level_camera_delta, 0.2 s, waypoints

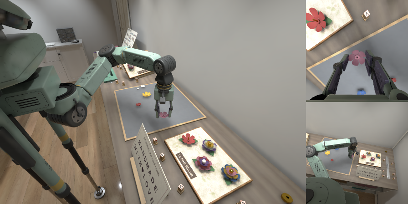R 37 456 537, -1 100 0, -99 -1 16, 45. Base. Camera 1406, -2 58 81, 100 4 0

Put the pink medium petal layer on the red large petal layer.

R539500457500503500499 B500500500
